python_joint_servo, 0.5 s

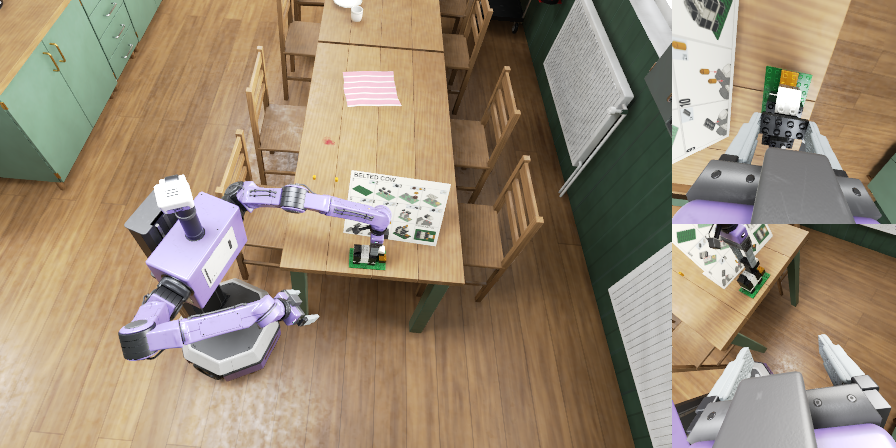R joints 158 37 42 106 -11 -53 -12, 505 -71 1092, 31 57 -76, 88 -48 0, 94. L joints 125 -5 -30 68 52 -77 14, 606 369 875, 0 0 -100, 34 -94 0, 63. Torso joints 635. Base. Camera 772 -557 2431, -19 51 -84, 91 40 4
right.servo_j([2.751, 0.640, 0.734, 1.845, -0.199, -0.929, -0.205])
right.gripper.move(0.094)
left.servo_j([2.190, -0.094, -0.527, 1.190, 0.908, -1.347, 0.237])
left.gripper.move(0.063)
torso.move(0.635)
base.move(0.000, 0.000, 0.000)

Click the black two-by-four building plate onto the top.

right.servo_j([2.744, 0.633, 0.737, 1.837, -0.197, -0.931, -0.206])
left.servo_j([2.172, -0.087, -0.523, 1.180, 0.905, -1.339, 0.235])
left.gripper.move(0.053)
